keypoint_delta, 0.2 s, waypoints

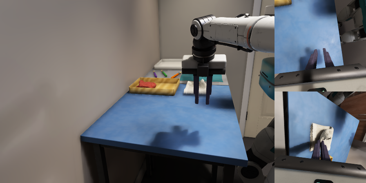R 321 374 1102, -20 78 -59, -26 -62 -74, 5. L 212 283 646, 9 97 24, 94 -1 -33, 24. Base. Camera 416, -3 34 94, 100 7 0

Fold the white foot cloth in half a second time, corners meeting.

R500500500510525529489475470 B500500500
